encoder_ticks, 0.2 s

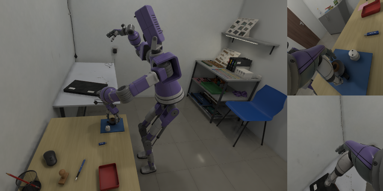R joints 21 73 53 133 51 -101 91, 390 -460 555, 74 8 -67, 31 -92 23, 96, tips 15 -12 123, 21 106 124, 4 106 125, -13 107 122. L joints 85 21 -100 78 83 -102 -158, 392 135 44, 0 0 -100, 77 -64 0, 71, tips 15 -4 124, 24 -90 125, 6 -90 125, -10 -40 66. Torso joints 472. Base. Camera 432 1118 847, -23 -84 -50, -97 21 10
2283,2879,2655,3560,2627,894,3082,96,15,-12,123,21,106,124,4,106,125,-13,107,122,3020,2286,910,2935,2996,890,249,71,15,-4,124,24,-90,125,6,-90,125,-10,-40,66,472,0,0,2048

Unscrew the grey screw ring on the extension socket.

2282,2878,2653,3562,2626,894,3082,96,15,-12,123,21,106,124,4,106,125,-13,107,122,3033,2283,885,2949,2991,896,225,71,15,-4,124,24,-90,125,6,-90,125,-10,-41,66,473,0,0,2048
